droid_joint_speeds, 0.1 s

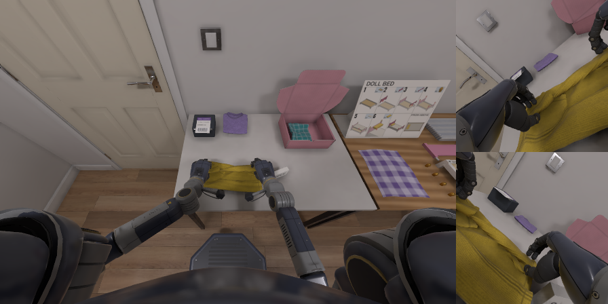R joints -9 -18 0 97 11 -14 -12, 456 -130 812, 46 9 -88, 86 17 47, 18, tips 15 31 124, 24 63 125, 6 63 125, -10 41 66, -22 40 58. L joints 85 30 -137 101 -39 -46 76, 442 94 823, 39 -5 -92, -91 11 -40, 19, tips 15 -30 124, 21 -64 125, 4 -64 125, -13 -64 122, -27 -67 109. Torso joints 638. Base. Head 0 56. Camera 103 0 1487, 56 0 -83, 0 -100 0

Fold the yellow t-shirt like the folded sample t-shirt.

[-0.22, -0.04, 0.20, 0.12, 0.13, -0.23, -0.16, 0.78, 0.000, 0.000, 0.000, 0.000, 0.000, 0.000, 0.000, 0.000, 0.000, 0.000, 0.000, 0.000, 0.000, 0.000, 0.000, -0.08, 0.09, 0.05, 0.12, 0.37, -0.13, -0.25, 0.76, 0.000, 0.000, 0.000, 0.000, -0.015, -0.001, 0.000, 0.000, 0.000, 0.000, -0.010, 0.000, 0.000, 0.000, 0.000, 0.000, 0.000, 0.000, 0.00, 0.00, 0.00]
